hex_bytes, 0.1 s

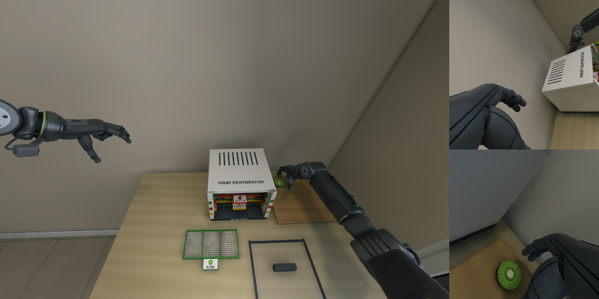R 294 641 488, -1 100 -1, -26 0 96, 76, tips 12 -6 104, 20 84 105, 5 83 105, -8 34 55, -18 33 50. L -311 297 333, 15 98 15, -68 21 -70, 77, tips 13 6 104, 20 -84 105, 5 -84 105, -8 -33 55, -18 -33 50. Base. Camera 718, 0 67 74, 100 0 0

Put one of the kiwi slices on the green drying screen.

8018197FE8008008000E38008008008008008008008008008008008008008008008008008008008008000C8800800800800800800800800800800800800800800800800800800
